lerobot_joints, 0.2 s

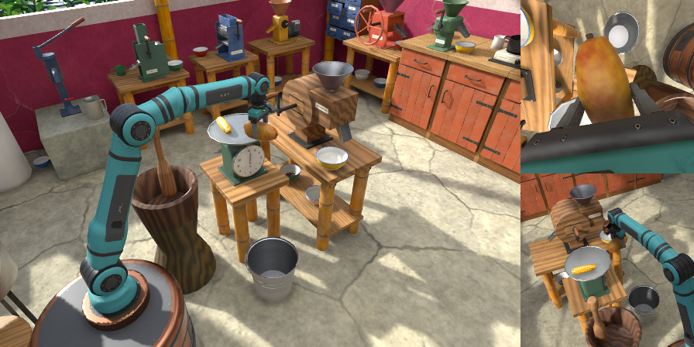R joints 22 22 75 0 81 -106, 826 -306 920, 2 -1 -100, -99 11 -2, 76. Camera -388 -944 1705, 70 38 -60, 44 -89 -4
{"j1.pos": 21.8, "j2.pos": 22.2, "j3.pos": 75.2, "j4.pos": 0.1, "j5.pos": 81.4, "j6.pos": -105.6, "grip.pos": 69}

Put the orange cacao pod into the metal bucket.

{"j1.pos": 25.8, "j2.pos": 19.3, "j3.pos": 82.5, "j4.pos": -0.3, "j5.pos": 76.7, "j6.pos": -102.0, "grip.pos": 62}
